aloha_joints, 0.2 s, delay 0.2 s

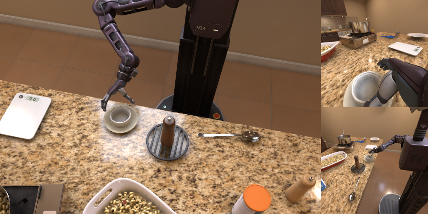R joints 34 77 -64 122 8 -58 146, 481 -314 78, 57 36 -74, 51 -86 -3, 81, tips 12 -23 96, 18 101 96, 3 102 97, -11 102 95, -24 99 77. Torso joints 767. Camera 1196 -33 1168, -57 -8 -82, -19 98 4
[0.598, 1.336, -1.113, 2.126, 0.140, -1.017, 2.552, 1.00, 0.012, -0.023, 0.096, 0.018, 0.101, 0.096, 0.003, 0.102, 0.097, -0.011, 0.102, 0.095, -0.024, 0.099, 0.077, 0.767]

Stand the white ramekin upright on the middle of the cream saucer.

[0.636, 1.538, -1.049, 2.288, 0.297, -1.006, 2.520, 1.00, 0.012, -0.023, 0.096, 0.018, 0.101, 0.096, 0.003, 0.102, 0.097, -0.011, 0.103, 0.095, -0.024, 0.099, 0.077, 0.766]
